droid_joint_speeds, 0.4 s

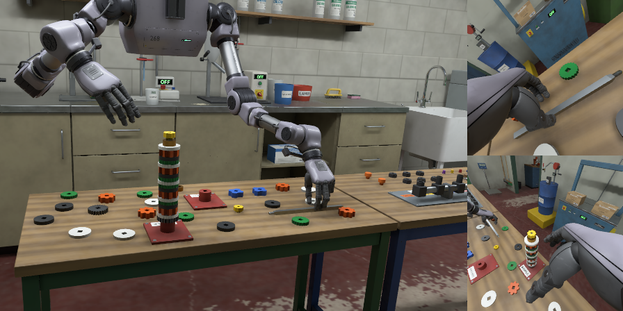R joints 13 45 115 72 -83 16, 484 -317 323, -18 41 -89, 95 31 -5, 96, tips 15 -12 123, 26 105 124, 5 106 125, -16 106 122, -40 102 103. L joints 24 2 59 11 -47 -16, 607 269 31, 0 0 -100, -98 18 0, 37, tips 15 -21 124, 23 -73 125, 5 -73 125, -11 -40 66, -27 -38 60. Torso joints 622. Base. Camera 1566 -652 493, -82 52 -24, 52 85 6

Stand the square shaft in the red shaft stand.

[0.00, 0.00, 0.00, 0.00, 0.00, 0.00, 0.00, 0.000, 0.000, 0.000, 0.000, 0.000, 0.000, 0.000, 0.000, 0.000, 0.000, 0.000, 0.000, 0.000, 0.000, 0.000, -0.04, -0.02, 0.04, -0.03, 0.00, 0.02, 0.62, 0.000, 0.000, 0.000, 0.000, 0.000, 0.000, 0.000, 0.000, 0.000, 0.000, 0.000, 0.000, 0.000, 0.000, 0.000, 0.000, 0.000, 0.000, 0.000]
